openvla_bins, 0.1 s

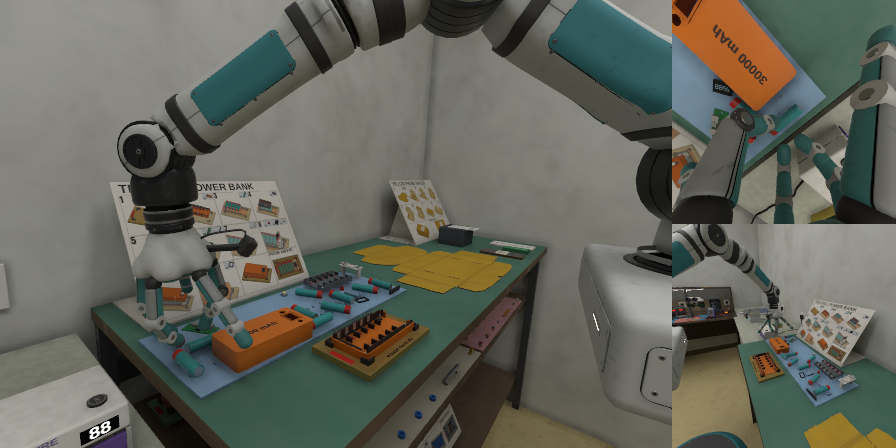R -216 151 479, 4 97 24, -75 18 -63, 28, tips 0 -22 147, 113 -37 129, 13 17 146, -13 18 146, -113 -37 129. Base. Camera 305, 3 -99 -16

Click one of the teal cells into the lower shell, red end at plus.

127 131 128 128 127 127 46 128 128 128 128 128 128 128 128 128 128 128 128 128 128 128 128 128 128
